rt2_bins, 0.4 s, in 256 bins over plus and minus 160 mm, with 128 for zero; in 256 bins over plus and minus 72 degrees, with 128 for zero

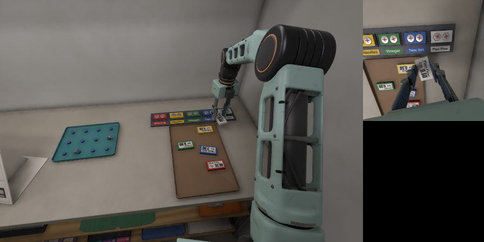R 624 25 83, 0 0 -100, 42 -91 0, 39. Base. Camera 1 143 638, 71 7 -70, 10 -99 0

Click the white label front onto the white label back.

0 156 118 128 128 128 188 200 128 128 128
